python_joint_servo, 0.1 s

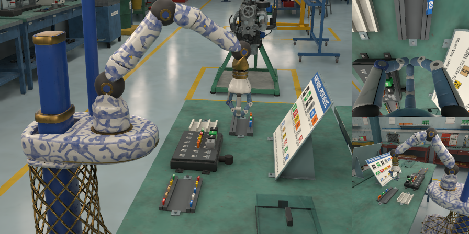R joints -6 32 13 93 -8 56 52, 533 135 101, 0 0 -100, 87 -50 0, 5, tips 0 -12 144, 8 5 143, -9 5 143. Torso joints 525. Base. Camera 630 -1707 705, -18 93 -32, 98 18 -1
arm.servo_j([-0.105, 0.552, 0.234, 1.629, -0.145, 0.980, 0.906])
arm.gripper.move(0.005)
arm.move_thumb(0.000, -0.012, 0.144)
arm.move_index(0.008, 0.005, 0.143)
arm.move_middle(-0.009, 0.005, 0.143)
torso.move(0.525)
base.move(0.000, 0.000, 0.000)

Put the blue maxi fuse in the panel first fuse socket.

arm.servo_j([-0.184, 0.651, 0.243, 1.493, -0.169, 1.012, 0.986])
arm.gripper.move(0.019)
arm.move_thumb(0.000, -0.018, 0.147)
arm.move_index(0.016, 0.009, 0.147)
arm.move_middle(-0.015, 0.008, 0.147)
